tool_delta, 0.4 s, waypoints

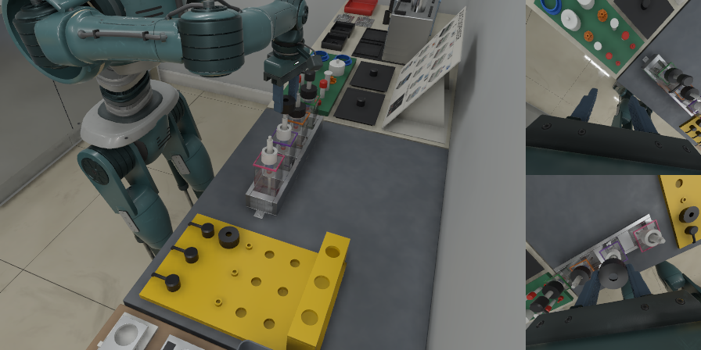R 52 504 799, 0 100 0, -63 0 -78, 45. L 67 423 1173, 1 100 0, 9 0 -100, 56. Base. Camera 740, 0 68 73, 100 0 0

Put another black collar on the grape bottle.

R499500537500500500490 L500500500
